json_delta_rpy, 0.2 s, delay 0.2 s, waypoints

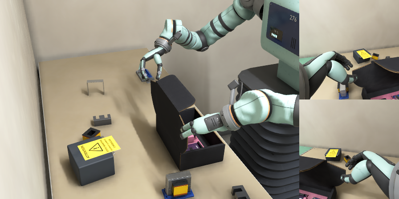R 512 -119 996, 12 67 -73, 99 -17 0, 24, tips 12 20 105, 18 57 105, 3 58 105. L 513 213 996, 12 -67 -73, -98 -18 0, 24, tips 13 -21 104, 18 -57 105, 3 -58 105. Base. Camera 843 881 1542, -26 -81 -52, -95 31 -1

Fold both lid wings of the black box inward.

{"right": {"position": {"x": 2.7, "y": 9.3, "z": -10.6}, "rotation": {"roll": -0.2, "pitch": 0.0, "yaw": 0.1}, "grip": 0.26, "thumb": {"thumb_x": 0.0, "thumb_y": 3.0, "thumb_z": 0.0}, "index": {"index_x": 0.0, "index_y": -3.0, "index_z": 0.0}, "middle": {"middle_x": 0.0, "middle_y": -3.0, "middle_z": 0.0}}, "left": {"position": {"x": 2.6, "y": -9.6, "z": -10.7}, "rotation": {"roll": 0.0, "pitch": -0.1, "yaw": -0.5}, "grip": 0.26, "thumb": {"thumb_x": 0.0, "thumb_y": -2.0, "thumb_z": 0.0}, "index": {"index_x": 0.0, "index_y": 3.0, "index_z": 0.0}, "middle": {"middle_x": 0.0, "middle_y": 2.0, "middle_z": 0.0}}, "base": {"forward": 0.0, "left": 0.3, "turn_left": 0.0}}
